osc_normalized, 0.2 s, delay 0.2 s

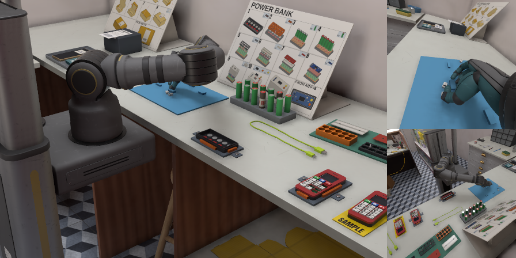R 430 187 27, -42 25 -88, 51 86 0, 11, tips 15 23 91, 14 56 92, 5 36 62. Base. Camera -500 -1089 640, 57 70 -44, 78 -63 0

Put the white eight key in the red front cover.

[0.000, 0.000, 0.000, 0.000, 0.000, 0.000, 0.72, 0.000, 0.000, 0.000, 0.000, 0.000, 0.000, 0.000, 0.000, 0.000, 0.000, 0.000, 0.000]
